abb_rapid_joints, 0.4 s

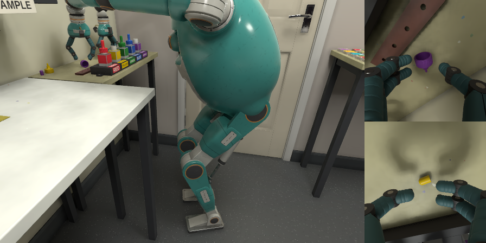R joints 110 94 -89 99 -79 77 -30, 504 -408 832, 0 0 -100, -54 -84 0, 30, tips 0 -24 129, 12 23 131, -12 22 130. L joints 129 3 -87 34 -76 78 79, 575 -194 854, 9 -12 -99, 93 36 4, 42, tips 0 30 146, 12 -29 147, -12 -29 146. Torso joints 365. Base. Camera 217 886 1056, -9 -88 -46, -100 10 1
T_ROB_R: MoveAbsJ [110.0,94.2,-89.1,98.9,-79.1,77.1,-29.5], vmax, fine, tool0;
T_ROB_R: g_MoveTo 30.0;
T_ROB_R: Set_thumb [0.0,-24.5,129.4];
T_ROB_R: Set_index [11.5,22.8,130.7];
T_ROB_R: Set_middle [-11.5,22.4,130.2];
T_ROB_L: MoveAbsJ [129.4,2.8,-87.3,34.2,-75.6,77.9,79.2], vmax, fine, tool0;
T_ROB_L: g_MoveTo 42.3;
T_ROB_L: Set_thumb [0.0,30.3,145.9];
T_ROB_L: Set_index [11.5,-28.8,146.7];
T_ROB_L: Set_middle [-11.5,-29.3,146.4];
Set_torso [364.9];
Set_base [0.0,0.0,0.0];

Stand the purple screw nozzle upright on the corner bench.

T_ROB_R: g_MoveTo 30.4;
T_ROB_R: Set_thumb [0.0,-24.4,129.4];
T_ROB_R: Set_index [11.5,23.1,130.8];
T_ROB_R: Set_middle [-11.5,22.5,130.2];
T_ROB_L: MoveAbsJ [133.6,9.1,-85.7,45.3,-74.2,80.5,85.0], vmax, fine, tool0;
T_ROB_L: g_MoveTo 42.8;
T_ROB_L: Set_thumb [0.0,30.4,145.9];
T_ROB_L: Set_index [11.5,-29.5,146.7];
T_ROB_L: Set_middle [-11.5,-29.5,146.3];
Set_base [-0.2,0.0,0.0];
